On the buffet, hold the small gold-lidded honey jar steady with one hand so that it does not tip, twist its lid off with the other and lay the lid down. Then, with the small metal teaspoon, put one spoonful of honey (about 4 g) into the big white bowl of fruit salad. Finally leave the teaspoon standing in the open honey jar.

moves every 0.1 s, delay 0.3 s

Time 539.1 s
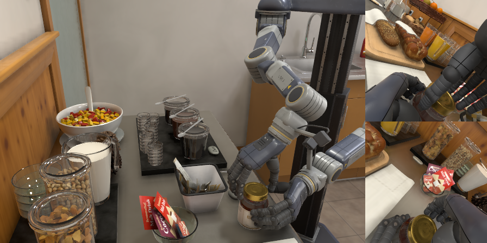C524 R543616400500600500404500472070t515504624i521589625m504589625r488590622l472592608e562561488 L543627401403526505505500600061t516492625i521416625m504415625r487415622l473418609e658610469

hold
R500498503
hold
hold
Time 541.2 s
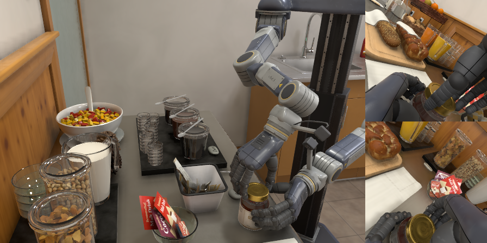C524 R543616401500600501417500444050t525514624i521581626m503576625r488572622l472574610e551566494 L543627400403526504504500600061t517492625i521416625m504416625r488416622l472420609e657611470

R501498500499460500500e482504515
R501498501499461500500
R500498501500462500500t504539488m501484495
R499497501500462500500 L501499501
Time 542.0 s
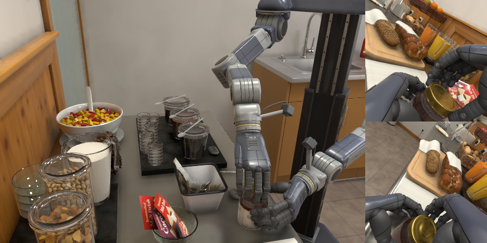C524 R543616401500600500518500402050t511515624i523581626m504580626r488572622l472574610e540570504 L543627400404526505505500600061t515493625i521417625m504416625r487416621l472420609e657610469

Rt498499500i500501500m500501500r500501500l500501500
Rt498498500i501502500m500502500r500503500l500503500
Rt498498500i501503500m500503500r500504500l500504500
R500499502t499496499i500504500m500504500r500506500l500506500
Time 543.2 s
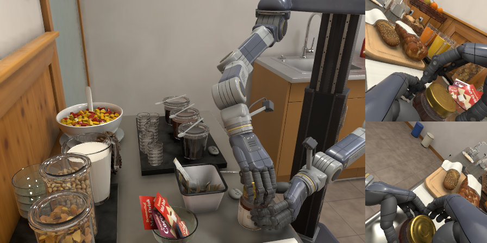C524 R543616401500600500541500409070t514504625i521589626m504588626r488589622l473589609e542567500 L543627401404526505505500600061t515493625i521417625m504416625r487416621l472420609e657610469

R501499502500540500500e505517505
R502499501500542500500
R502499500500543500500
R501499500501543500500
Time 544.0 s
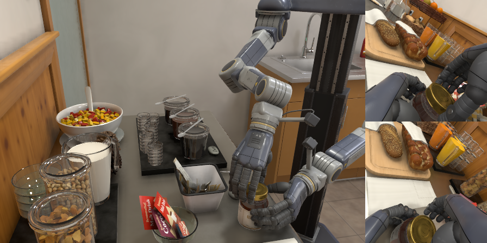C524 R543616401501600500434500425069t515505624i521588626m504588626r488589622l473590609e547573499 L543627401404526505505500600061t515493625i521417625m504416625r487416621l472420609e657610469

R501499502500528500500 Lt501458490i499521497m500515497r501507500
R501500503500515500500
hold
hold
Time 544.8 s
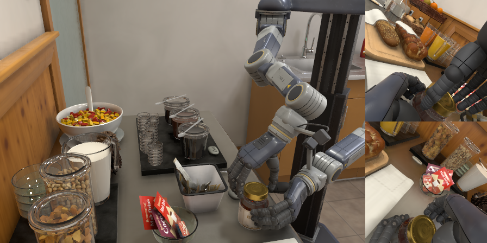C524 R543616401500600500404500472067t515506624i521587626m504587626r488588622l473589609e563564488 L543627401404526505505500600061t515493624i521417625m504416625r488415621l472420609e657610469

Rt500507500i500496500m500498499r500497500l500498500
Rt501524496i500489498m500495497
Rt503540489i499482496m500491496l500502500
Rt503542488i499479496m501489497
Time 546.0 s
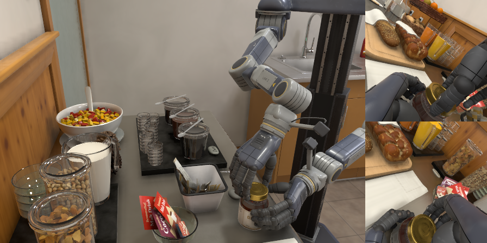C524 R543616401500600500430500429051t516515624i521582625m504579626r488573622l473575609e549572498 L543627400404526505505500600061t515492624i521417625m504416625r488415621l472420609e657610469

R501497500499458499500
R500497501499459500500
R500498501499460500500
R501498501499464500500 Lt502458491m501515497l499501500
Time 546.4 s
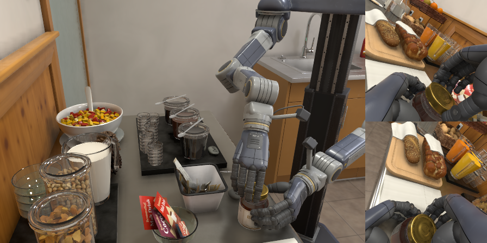C524 R543616401500600501486501401051t516515624i521582625m504580626r488573622l473575609e541574504 L543627401404526505505500600061t515492624i521417625m504416625r488415621l472420609e657611470

R502497501499471500500t501531492i500480497m501488497
R502497501499483500500t500511499i500493500m500496500
Rt500499500i500501500m500501500r500501500l500501500 Ll500502500
Rt500498500i499502500m500502500r500503500l500503500
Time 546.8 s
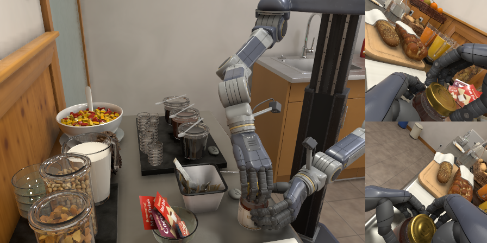C524 R543616401500600501538501407051t516515624i521582626m504580626r488573622l473575609e543569500 L543627401404526505505500600061t515493624i521417625m504416625r488415621l472420609e657611470

Rt500498500i500503500m500503500r500504500l500504500
Rt500497500i500504500m500504500r500505500l500505500
Rt500489499i500509499m500508499r500514500l500513500
Rt500492500i500505500m500505499
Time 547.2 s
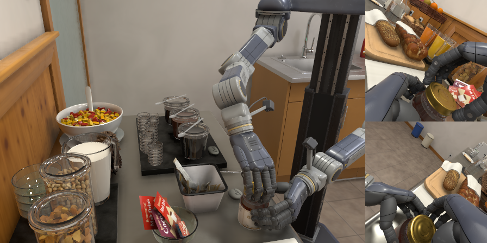C524 R543615401500600500542500409057t516511624i521585626m503582626r488575622l472577609e544568499 L543627401404526505505500600061t516493624i521417625m504416625r488416621l472421609e657611470

Rt500496500i500501500
Rt500501500i500497500m501500500l500501499
R501500502500502500500 Lr500507499l501501500
R500500502500513500500
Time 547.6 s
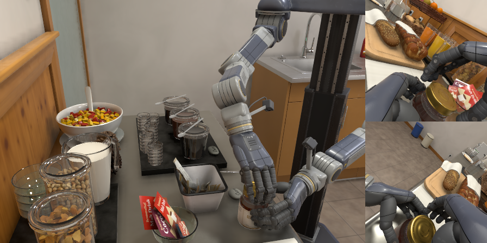C524 R543615401500600500542500409072t515503624i521591626m503589625r488589622l472589609e544568499 L543627401404526505505500600061t516493624i521417625m504416625r488416621l472421609e657611469

R500499502500526500500
R501499502500535500500
R502499502501539500500e496506507
R502499501501541500500
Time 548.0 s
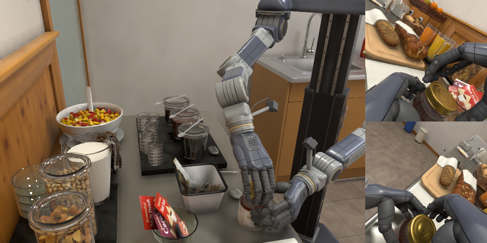C524 R543615401500600500523500403069t515505624i521589625m504589625r488589622l473587610e542572503 L543627401404526505505500600061t516493624i521417625m504416625r487416621l472420609e657611469

R501499500500542500500
R502500500500542500500
R501500501500542500500
R501499501500542500500
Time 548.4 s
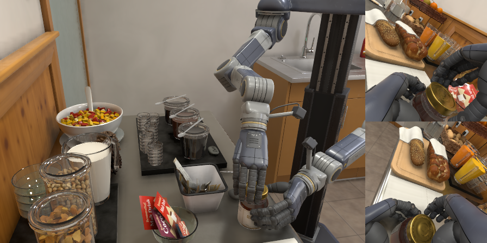C524 R543615401500600500464500407069t515505624i521589625m504589625r488589622l473587610e542574503 L543627401404526505505500600061t516493624i521417625m504416625r487416621l472420609e657611469

R501499501500542500500
R501499502501537500500 Lt500458491i500522497m500515497l501502500
R501499502501530500500
R501499502500517500500
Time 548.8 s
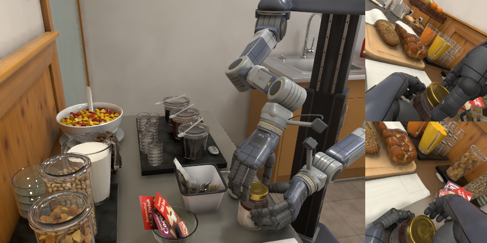C524 R543615401500600500416500446069t515505624i521589625m504589625r488589622l473587610e553569494 L543627401404526505505500600061t516493624i521417625m504416625r487416621l472420609e657611469

R501499502500506501500
hold
Rt500504500i500496500m500497500r500497500l500501499
Rt500513500i500488500m500488500r500489500l500492499
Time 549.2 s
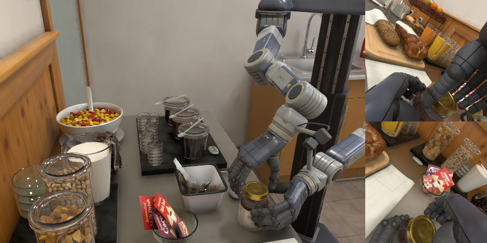C524 R543615401500600500404500473069t515505624i521589625m504589625r488589622l473587610e563563488 L543627400403526505505500600061t515493624i521417625m504416625r487416621l473421609e657611469

Rt500513500i500488500m500488500r500489500
Rt500507500i500488500m500488500r500488500l499494499
Rt500505500i500498500m500499499r500495500l499498499
Rt501522497i500490499m500496498
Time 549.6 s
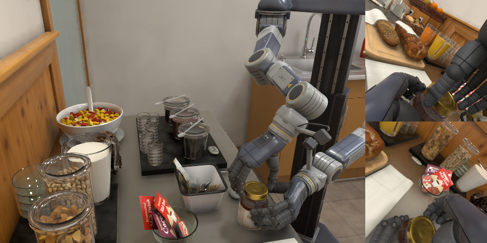C524 R543615401500600500404500473054t515511624i521581625m504580626r488580622l473579610e563563488 L543627401404526505505500600061t515493624i521417625m504416625r487416621l473421609e657611469

Rt502538491i500483497m500492497
Rt503542488i499478495m500489497
R500499502500498500500t503542488i499476495m500486497r500499500l500499500
R500499502500488500500i499475495r500498500l500498500e483507508
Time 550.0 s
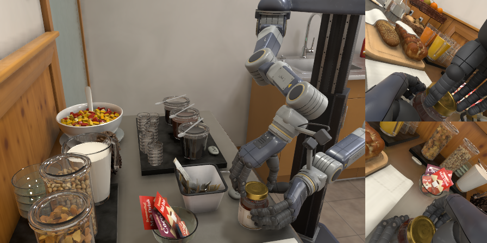C524 R543615401500600500404500472052t515513624i521580626m504580625r488575622l472577609e563563488 L543627401404526505505500600061t515493624i521417625m504416625r487416621l473421609e657611469

R499498502500475499500
R499498502500462499500
R499497502499453499500
R500497502499450499500e467514526
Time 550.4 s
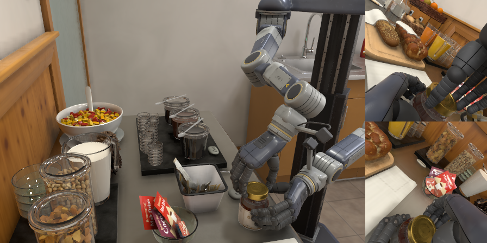C524 R543615401500600501411500455051t516514624i521581626m504580625r488573622l472575609e556567492 L543627400404526505505500600061t515493624i521417625m504416625r487416621l473421609e657610469

R500496501499451500500
R500496501499454500500e482498513
R500496501499457499500e489493505
R500495501499460499500
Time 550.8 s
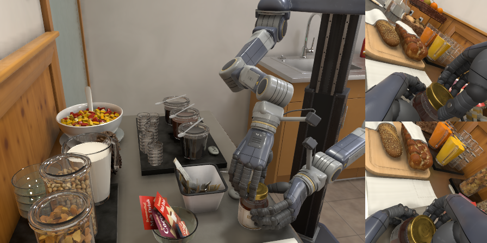C524 R543615401500600501462501408051t516514624i521581626m503580626r488573622l472575609e543574503 L543627401404526505505500600061t515493624i521417625m504416625r487416621l473421609e657611470

R501495500498465499500
R501497501499474500500
R501498501499487500500
hold
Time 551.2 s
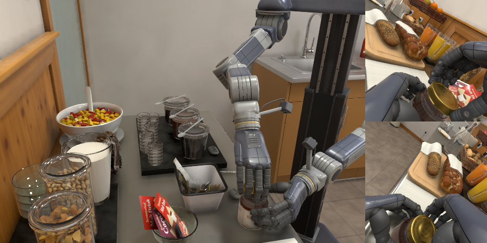C524 R543614401500600500520500402051t516514624i521581626m504580626r488573622l472575609e541571503 L543627401404526505505500600061t515493624i521417625m504416625r487416621l473421609e657610469

R501499501500500500500
hold
Rt501540487m501485496
hold
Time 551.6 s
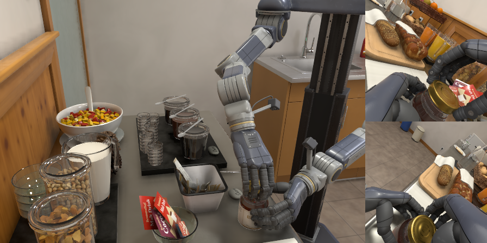C524 R543614401500600500531500405051t516514624i521581626m504580626r488573622l472575609e541569502 L543627401404526505505500600061t515493624i521417625m504416625r487416621l473421609e657610469

Rt502539488i499476495 Lt501463493i499518498m500512497r501506499l500501500
R501496502t502532492i499480496m501487497 Lt500484499i500508499m500505499r500503500l500501500
R501493502t501527494i499482497m501488498 Lt500501500i500499500m500499500r500499500l500499500
R501488504t501524495i499484498m501489498 Lt500502500i500498500m500498500r500498500l500498500
R502483507t501523496i499485498m501490498 Lt500502500i500497500m500497500r500497500
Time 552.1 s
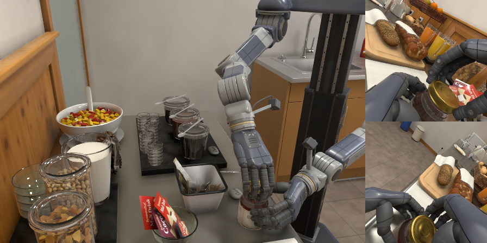C524 R543614401500600500531500405051t514514624i521581626m504580626r488573622l472575609e541569502 L543627401404526505505500600062t515493624i521417625m504416625r488416621l473421609e657610469

R503483516500499500500t501521497 Lt500502500i500496500m500496500r500496500l500495500
R504486526500498500500t501520497i500486498m500491498 Lt500508499i500490500m500490500r500490500l500485498
R506493534500498500500e483515525 Lt500511499i500488500m500488500r500489500l500483496
R507501539500497500500i499488498e484519529 Lt500507500m500492500
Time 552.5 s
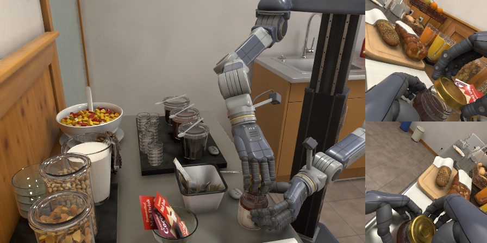C524 R543608403500600500531500405052t514513624i521581626m505580626r488573622l472575609e538570504 L543627400403526505505500600068t515497624i521415625m504413625r487413621l472419609e658610469

R508511541501497499500m500493499e489524532 L504498501t500502501r500496500
R508520541501497499500t502520498e494528533 L509497501
R507526538501497500500e499528532 L518494500t500498500
R507529533500497500500i500488499e503526530 L526491500
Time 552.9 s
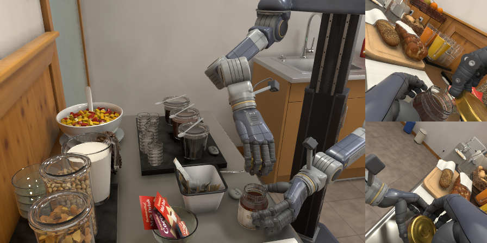C524 R546607418499600499535500406052t514512624i521580625m504580625r488573622l472575609e532579518 L543627401403526505505500600090t515507624i521402625m504402625r487402621l472402605e658610469

R506533525t502519497 L533488500
R504536517 L537485500
R502534510501499500500 L539482500e536498499
R502529506 L540480500e537496499
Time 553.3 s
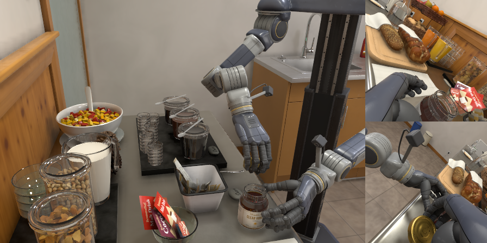C524 R549619433500600499538499408053t515513625i521580625m504580626r488573622l472575609e533591532 L552624400404526505505500600088t515504624i521402625m504402625r487401621l472401605e668612470

R501522504 L540480499e535495500
R500515503 L538481500e532494500
R500508501 L529485501e525493499
R500505501 L519490501e517494498
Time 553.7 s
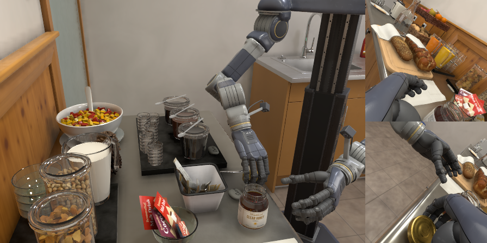C524 R550633437500600500539500408053t515513624i521581625m504580626r488573622l472575609e537596536 L569616399403526505505500600088t515505624i521402625m504402625r487401621l472401605e683611471

L510494500e509496497
R500501501 Le504498497
hold
hold
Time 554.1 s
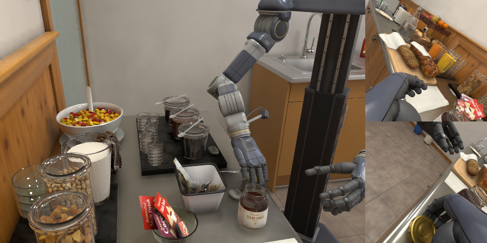C524 R550637437500600500539500408053t515513624i521581625m504580626r488573622l472575609e538597536 L580611399403526505505500600088t515505624i521402625m504402625r487401621l472401605e691609472

Rt501516498i499490499m501494499
Rt500507500i500496500m500497500
Rt500499500i500501500m500501500l500501500
Rt500498500i500502500m500502500r500502500l500502500
Rt500498500i500503500m500504500r500504500l500504500
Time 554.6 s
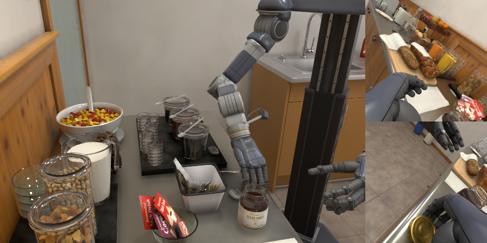C524 R550637437500600500539500408053t515512624i521581625m504580626r488573622l472575609e538597536 L580611399403526505505500600088t515505624i521402625m504402625r487401621l472401605e692609471

Rt500497500i500504500m500505500r500505500l500505500
Rt500495500i500505500m500508500r500513500l500512500
Rt500496500i500503500m500507500l501509501
Rt500498500m500506500
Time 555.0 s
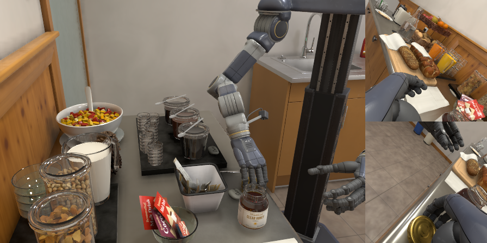C524 R550637437500600500539500408058t515509625i521583626m504582625r488576622l472578609e538597536 L580611399403526505505500600088t515505624i521402625m504402625r487401621l472401605e692609471

Rl500502500
R501499501t500501500
R501495501
R500489501m500499500
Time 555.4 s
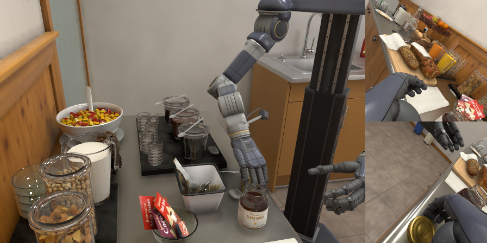C524 R550637437500600500539500408068t515505625i521587626m504589625r488588622l473588609e538597536 L580611399403526505505500600088t515505624i521402625m504402625r487401621l472401605e692609471

R498484506500502500500m500498500
R497482514500504500500m500497500
R495484523500506500500
R492488531500508500500
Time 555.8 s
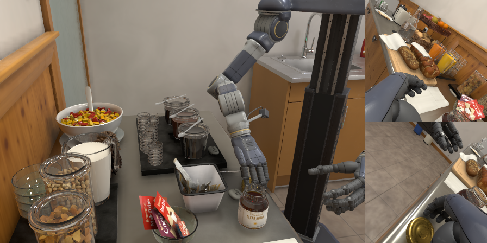C524 R550634437500600500539500408067t515506625i521587626m504590625r488588622l472590609e537596537 L580611399403526505505500600088t515505624i521402625m504402625r487401621l472401605e692609471

R493492529500507500500
R495495522500505500500
R497497512
R499499504
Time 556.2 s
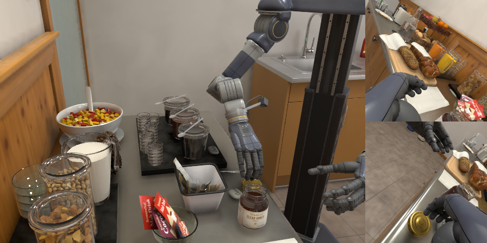C524 R548628448500600500529500404066t515506625i521587626m504587625r488588622l472590609e539601547 L580611399403526505505500600088t515505624i521402625m504402625r487401621l472401605e692609471

hold
hold
hold
hold
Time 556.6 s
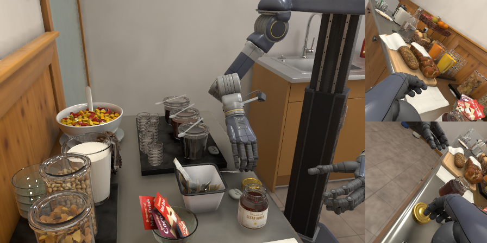C524 R546627452500600500526500404066t515506625i521587626m504587625r488588622l472590609e540602549 L580611399403526505505500600088t515505624i521402625m504402625r487401621l472401605e692609471

hold
hold
R500500500
Re497497500
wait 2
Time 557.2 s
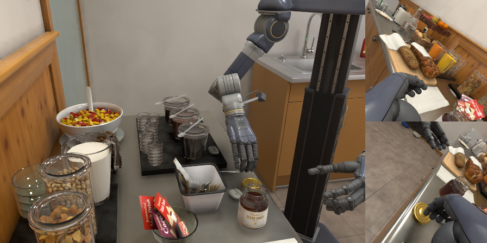C524 R546627452500600500527500404066t515506625i521587626m504587625r488588622l472590609e540602549 L580611399403526505505500600088t515505624i521402625m504402625r487401621l472401605e692609471

Ri500501500
Rt500497500i499505500m500491498r500496499l500499500 L501499501
Rt500490500i497511500m500473486r500480492l502486502
Rt500485499i495514499m501459463r501458473l505462492
Rt500485498i495513498m502469457r502461456l507452466
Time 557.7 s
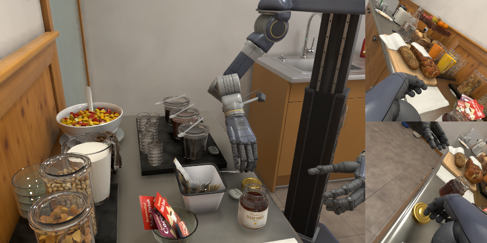C524 R546627452500600500527500404066t515506625i521588626m504587625r488588622l472590609e540601549 L580611399403526505505500600088t515505624i521402625m504402625r487401621l472401605e692609471

Rm501486470r501476458l503468450
Rr500493475l500492461
Rm501499494r501499493l500502482
Rr501500498l500502496
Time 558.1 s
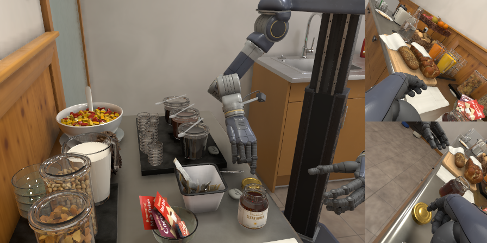C524 R546627452500600500527500404069t515490623i516605624m505545584r489543585l479540589e540601549 L580611399403526505505500600088t515505624i521402625m504402625r487401621l472401605e692609471

Rm500500497r501500498l501500498
hold
Rr500500497
hold
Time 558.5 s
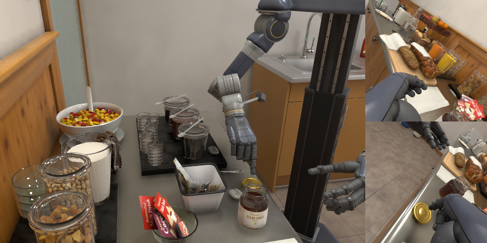C524 R546627452500600500527500404072t515488623i515606624m506544575r490540569l478539561e540601549 L580611399403526505505500600088t515505624i521402625m504402625r487401621l472401605e692609471

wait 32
R501500502t500512502i500494502
R500500503t500516501i500488502
R499501504t500516497i500488501
R498502504t500512491i500489496
R498502505t501512483i500490490
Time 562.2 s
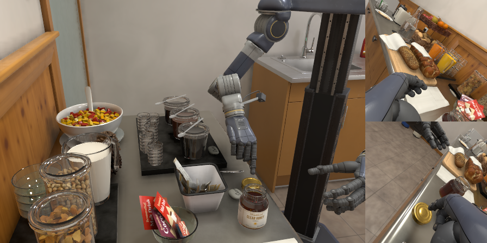C524 R546627452500600500527500404059t515498624i515599626m506544575r490540567l479539560e540601550 L580611399403526505505500600088t515505624i521402625m504402625r487401621l472401605e692609471

R498502505t501509487i501487483
R498502505t501511491i501489486
R498502506t500511497i501490492
R498502506t501512498i501490498
